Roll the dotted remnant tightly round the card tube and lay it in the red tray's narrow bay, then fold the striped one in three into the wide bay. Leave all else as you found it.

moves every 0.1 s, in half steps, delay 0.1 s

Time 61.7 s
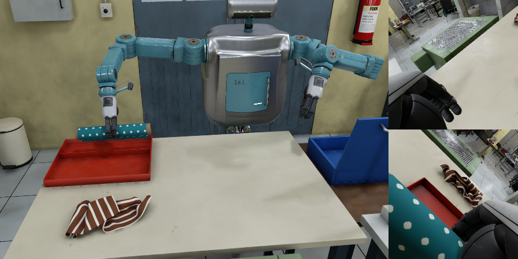C528 R417649529500600500509500400042t515516624i521572625m504573625e422588623 L597628525475597505517500599027t515474624i521432625m504432625e677603579

R464552519
R476556514
R486552516
R490542518
R494532520
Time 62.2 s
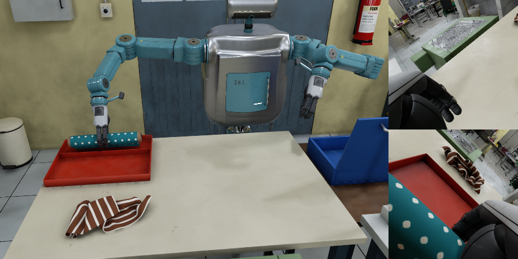C528 R409662534500600500510500400042t515516624i521572625m504573625e422589623 L597628525475597505517500599027t515474624i521432625m504432625e677603579

R498526520
R500518516
R500512510
R498506504
hold
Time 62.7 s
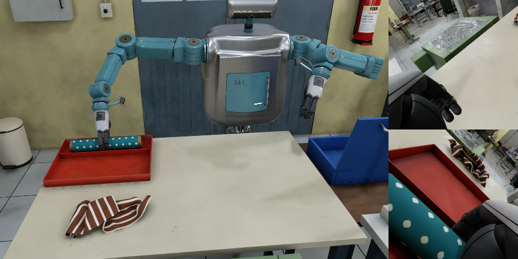C528 R408668538500600501510501400042t515516624i521572625m504573625e422589624 L597628525475597505517500599027t515474624i521432625m504432625e677603579

hold
hold
Rt501512499i500493499m500497499
Rt500506500i500499500m500501500
Rt500499500i500506500m500506500
Rt500497500i500508500m500508500
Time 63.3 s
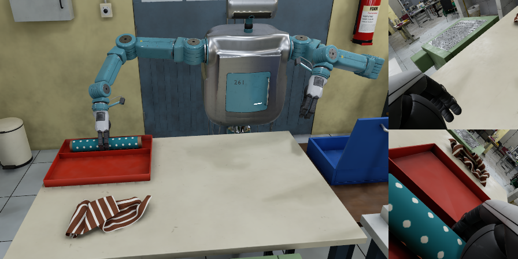C528 R408667538500600501510501400043t515516624i521574625m504575625e422589624 L597628525475597505517500599027t515474624i521432625m504432625e676603579

Rt500496500i500508500m500507500
Ri500504500
hold
hold
R500494500
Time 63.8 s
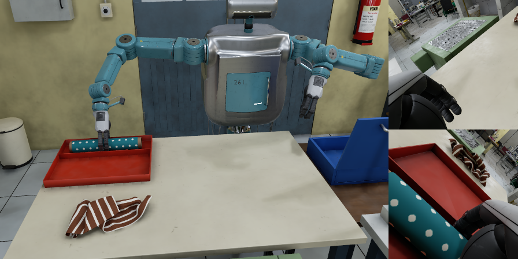C528 R408668538500600501509501400053t515513624i521581625m504581625e422589624 L597628525475597505517500599027t515474624i521432625m504432625e677603579

R500484500m501502500
R500466502m501500500
R500446502m500499500
R500430500e504494522
R502420496498500500500
